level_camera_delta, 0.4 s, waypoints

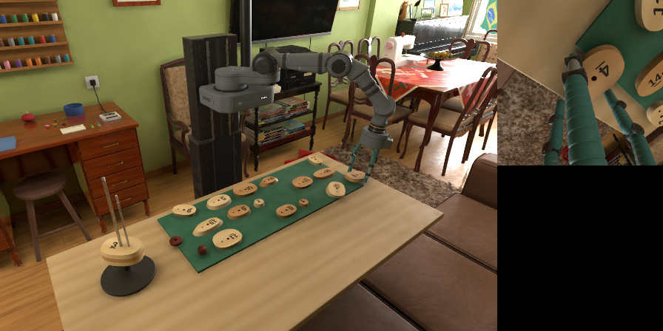R 476 703 1174, -13 99 -2, -84 -12 -53, 82. Base. Camera 1526, 0 49 87, 100 1 0

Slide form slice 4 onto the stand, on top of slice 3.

R499462500500500500492
